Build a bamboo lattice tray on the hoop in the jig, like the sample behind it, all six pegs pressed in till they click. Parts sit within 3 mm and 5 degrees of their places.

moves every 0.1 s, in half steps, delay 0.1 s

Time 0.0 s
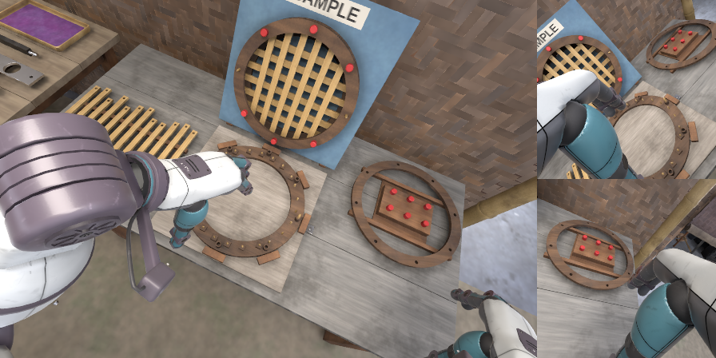C561 R594621243500600500570500572119t521486652i530630654m506630655e655582141 L489603288500600500430500429119t521514652i530370654m506370654e395630243

hold
B500501501
B501504503
B503508506
B504513509
B505518513
B506522515
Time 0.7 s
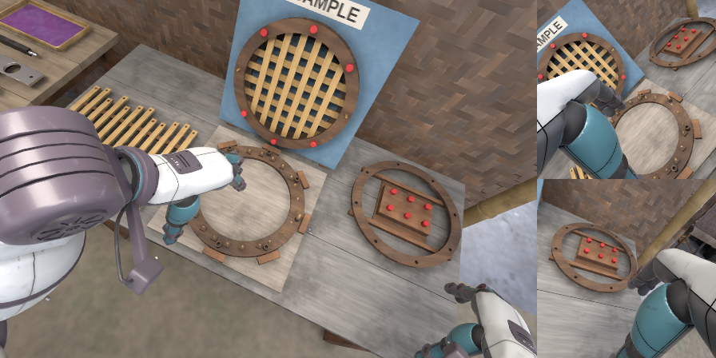C561 R590621247499600500569500573119t521486652i530630654m506630655e653582146 L485603290500600500431500428119t521514652i530370654m506370654e392630245

B507525518
B507528520
B508531523
B509533525
B510536527
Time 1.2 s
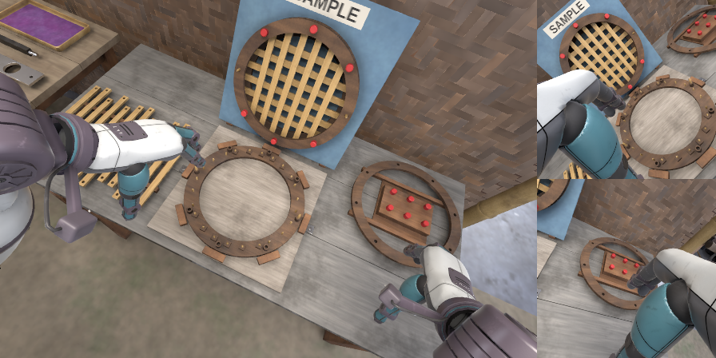C561 R573621264499600500564501577119t521486652i530630654m506630655e643582168 L466603301500600500436500423119t521514652i530370654m506370654e376630249

B510538528
B510539528
B510540529
B511541529
B511541529
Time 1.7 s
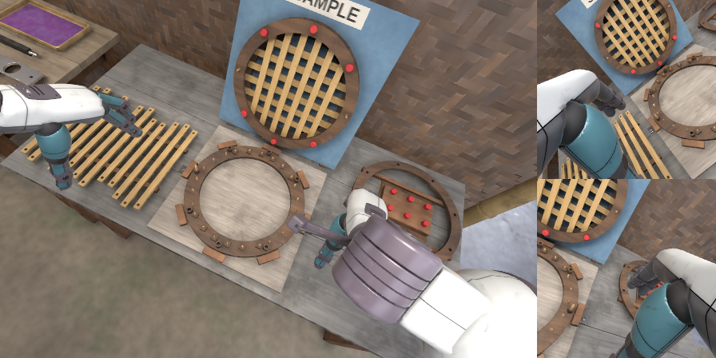C561 R546621288500600500556501583119t521486652i530630654m506630655e625582200 L435603314500600500444500417119t521514652i530370654m506370654e351630253

B511540529
B510538528
B510537527
B509535526
B509533524
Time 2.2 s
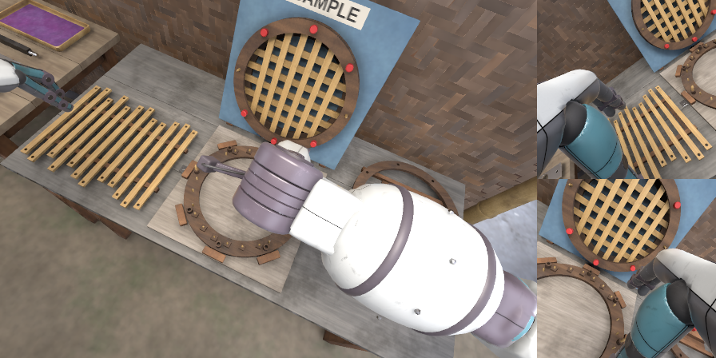C561 R516621310500600499547501588119t521486652i530630654m506630655e603582230 L403603325500600500453500412119t521514652i530370654m506370654e325630255

B508529522
B507526519
B506523517
B505519514
B504515511
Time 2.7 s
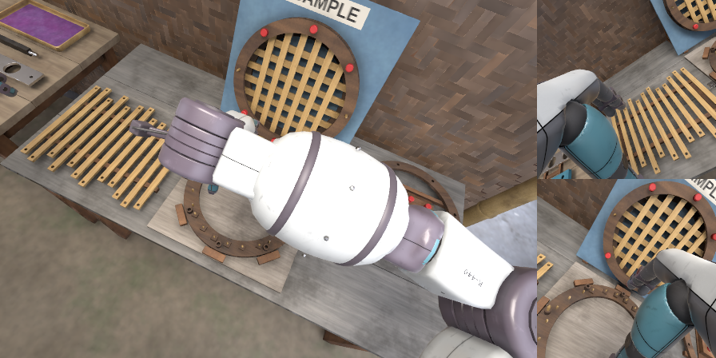C561 R492621324500600499540501592119t521486652i530630654m506630655e585582251 L378603330500600500460500409119t521514652i530370654m506370654e306630255

B503511508
B502507505
hold
hold
hold
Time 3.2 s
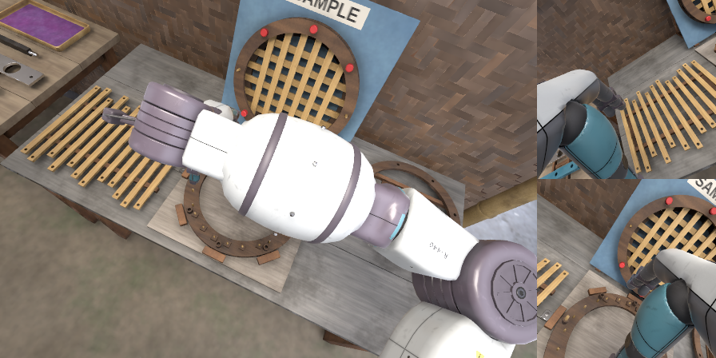C561 R483621329500600499538501593119t521486652i530630654m506630655e579582258 L370603331500600500462500408119t521514652i530370654m506370654e300630254

hold
hold
hold
hold
L502500501
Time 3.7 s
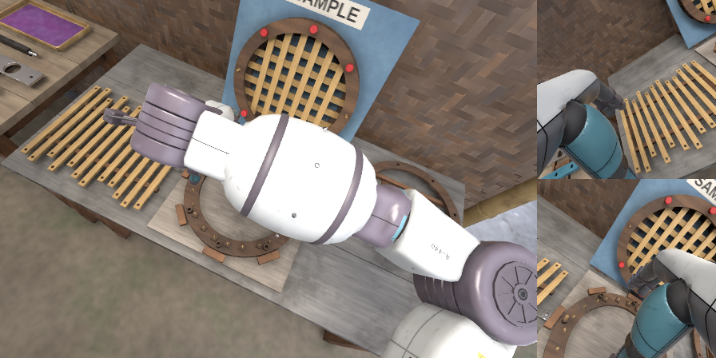C561 R484621328500600500538501593119t521486652i530630654m506630655e579582258 L370603331500600500462500408119t521514652i530370654m506370654e300630254

L504502501500502500500
L504504501498504499500
L506506502498506499500
L507506504498506499500e504506508
L509508505498506499500e504508508
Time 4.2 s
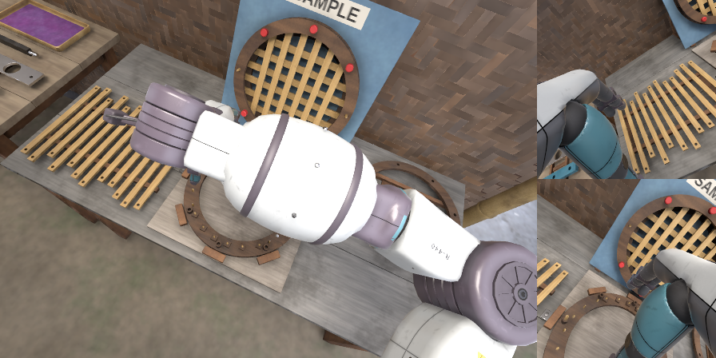C561 R484621328500600500538501593119t521486652i530630654m506630655e579582258 L371604331500600499460500409119t521514652i530370654m506370654e300629254

L511510506498508499500e507506511
L513512504498510499500e506506508
L515512505498512499500e507506511
L515514507498512499500e507506511
L517512507496514499500e506504513
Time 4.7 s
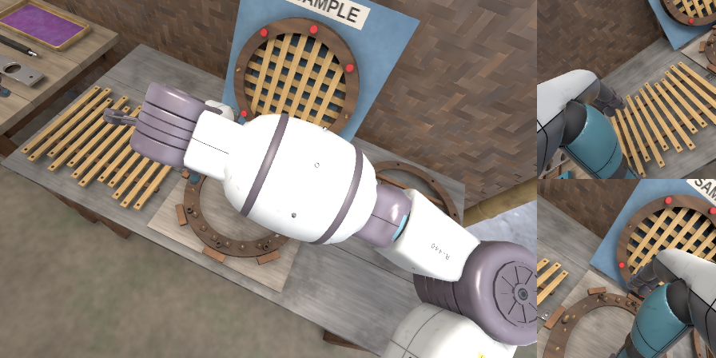C561 R484621328500600500538501593119t521486652i530630654m506630655e579582258 L374606333500600498453498412119t521514652i530370654m506370654e301631257

L520514509496514499500e506504513
L522516509496516499500e506506513
L525516508499518497500e508508513
L527518509497518497500e510510516
L527518509496518499500e511508518
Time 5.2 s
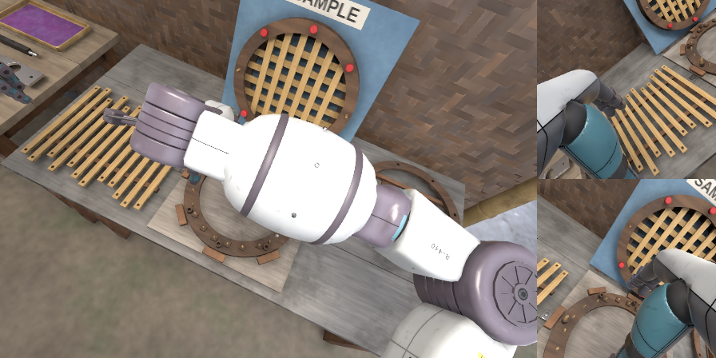C561 R484621328500600500538501593119t521486652i530630654m506630655e579582258 L379610334500600495441496420119t521514652i530370654m506370654e303632260

L529518509496520499500e512506521
L532516510499520497500e512506521
L535518509499522497500e512506521
L535518509497522497500e512504521
L535518509497524497500e515506524
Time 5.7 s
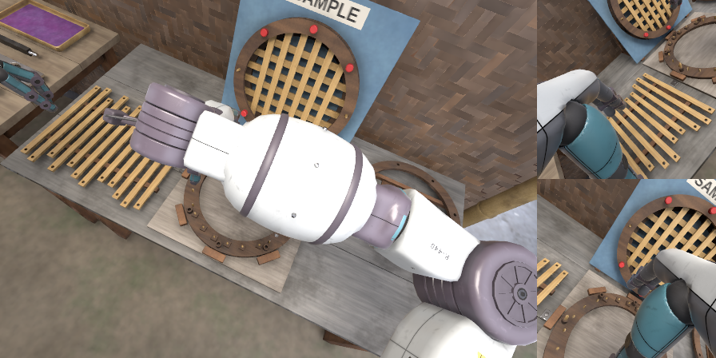C561 R484621328500600499538501593119t521486652i530630654m506630655e579582258 L387615337500600492427495432119t521514652i530370654m506370654e306633265

L537516510499524496500e514506521
L539516508499524496500e515504524
L541516509497524495500e517502526
L541516509497524495500e519502527
L543516510499524496500e519500527
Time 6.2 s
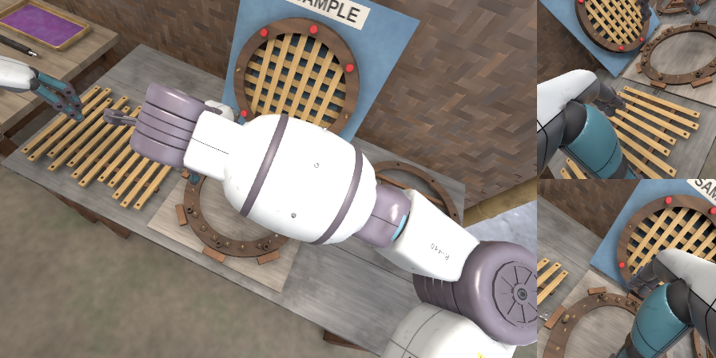C561 R484621328500600499538501593119t521486652i530630654m506630655e579582258 L397619339501599490414495449119t521514652i530370654m506370654e310633271

L544516508499524496500e517496526
L542514507499526496500e517494526
L542512507501526496500e514488523
L544512508501524496500e515488524
L542512507499522496500e515488524
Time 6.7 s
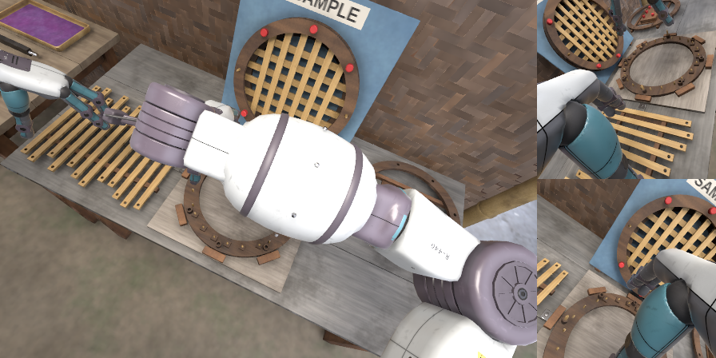C561 R484621329500600499538501593119t521486652i530630654m506630655e579582258 L408623341501599489405498470119t521514652i530370654m506370654e315631278

L542512505500524494500e515486524
L540512507502524494500e515482524
L540510507501522496500e515480524
L538508506501520496500e514480521
L538510506501520496500e514478521
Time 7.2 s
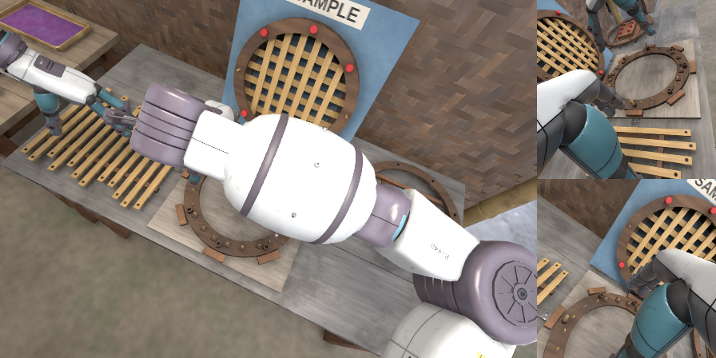C561 R484621328500600499538501593119t521486652i530630654m506630655e579582258 L418626342502599489400501491119t521514652i530370654m506370654e319628285

L536510505502520494500e513478519
L534508505502520494500e513476519
L532508506501518496500e515478519
L530508505501518496500e512474516
L527508507503518497500e512472516
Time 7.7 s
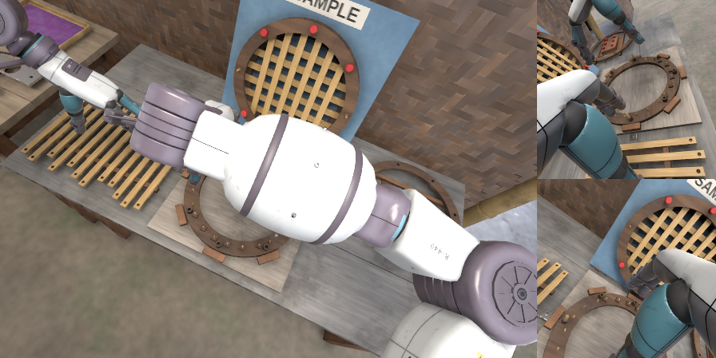C561 R484621328500600499538501593119t521486652i530630654m506630655e579582258 L428628344503599489400504509119t521514652i530370654m506370654e323622291

L523506507503516497500e510472514
L523506507501514496500e512474514
L521504507501512496500e509472511
L519506506503512497500e506472508
L516504509503512497500e508474509
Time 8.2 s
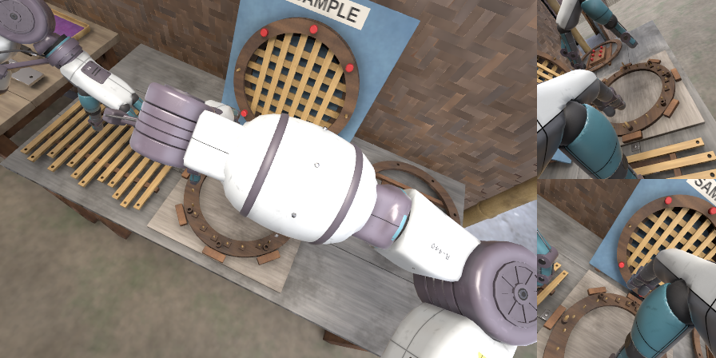C561 R484621328500600499538501593119t521486652i530630654m506630655e579582258 L434630345504599490403507523119t521514652i530370654m506370654e326615294

L514504509503512499500e508472509
L512504508503510499500e504472506
L510504507503508499500e506472506
L508504509503508497500e503472503
L506504508503508497500e505474504
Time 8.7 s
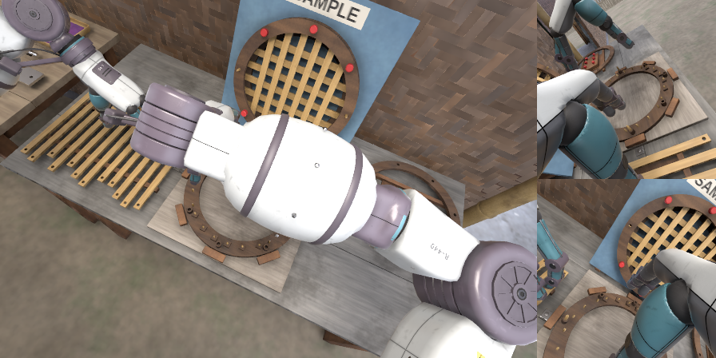C561 R484621328500600499538501593119t521486652i530630654m506630655e579582258 L438631347505600492406508532119t521514652i530370654m506370654e329608297

L503504509503506499500e505478504
L503500509503504499500e505480504
L501504509503504499500e505480504
L501502509503504499500e502480501
L501500509503504499500e502480501
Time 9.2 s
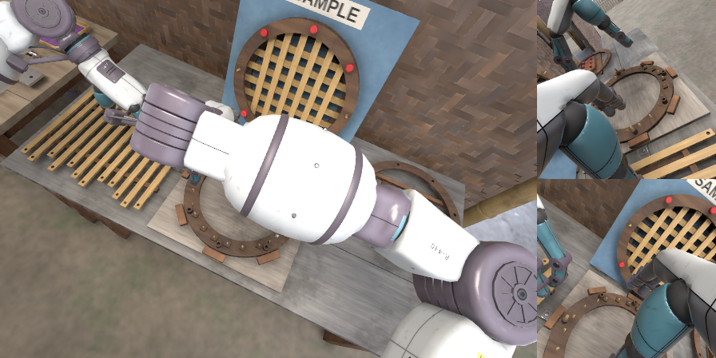C561 R484621328500600499538501593119t521486652i530630654m506630655e579582258 L439632350507600494408509537119t521514652i530370654m506370654e330602297

L499502508503504499500e502482501
L499502508e502480501
L498500506503502499500e499484497
L498500506e500488500
L498500506502502501500e501494503
